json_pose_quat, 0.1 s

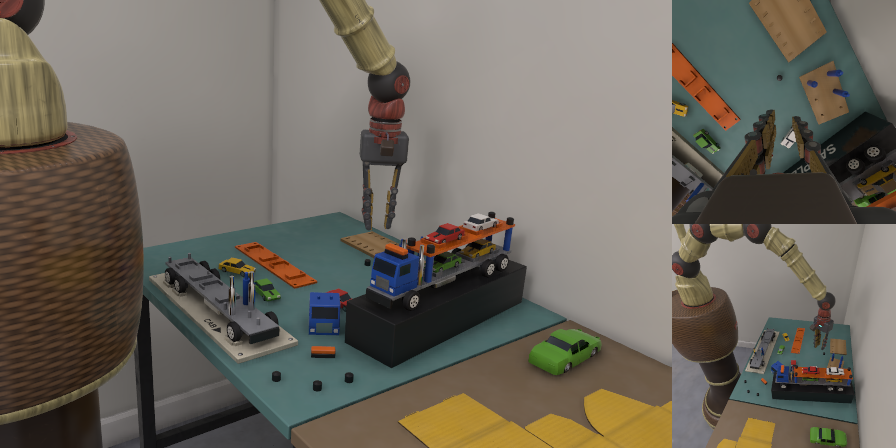R 700 -153 134, -1 0 -100, 69 -72 -1, 27. Base. Camera -354 -944 573, 72 62 -33, 66 -75 4
{"arm": {"position": [0.700, -0.153, 0.134], "rotation": [0.004, -0.928, -0.374, 0.004], "gripper": 0.027}, "base": [0.000, 0.000, 0.000]}

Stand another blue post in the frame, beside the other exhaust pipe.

{"arm": {"position": [0.752, -0.158, 0.124], "rotation": [0.002, -0.931, -0.364, -0.001]}}
